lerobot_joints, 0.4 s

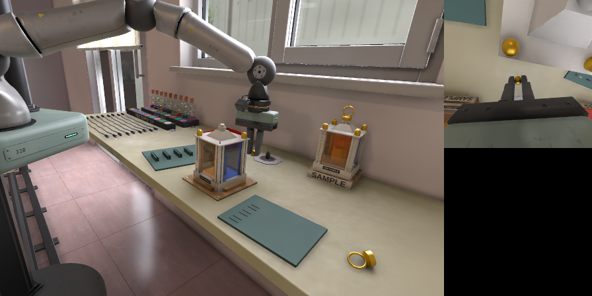R joints -46 66 -44 67 46 63 106, 642 266 816, 0 0 -100, -96 29 0, 14. Torso joints 498. Base. Camera 715 -400 1052, -23 91 -33, 96 26 5
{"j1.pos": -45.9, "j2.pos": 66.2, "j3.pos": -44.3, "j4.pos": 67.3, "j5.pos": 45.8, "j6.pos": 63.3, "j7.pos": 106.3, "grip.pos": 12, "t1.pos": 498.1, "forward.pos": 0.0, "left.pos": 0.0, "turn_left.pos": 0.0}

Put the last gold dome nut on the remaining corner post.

{"j1.pos": -46.9, "j2.pos": 59.5, "j3.pos": -46.2, "j4.pos": 68.0, "j5.pos": 41.6, "j6.pos": 68.5, "j7.pos": 95.8, "grip.pos": 0, "t1.pos": 497.7, "forward.pos": -0.1, "left.pos": 0.1, "turn_left.pos": 0.0}
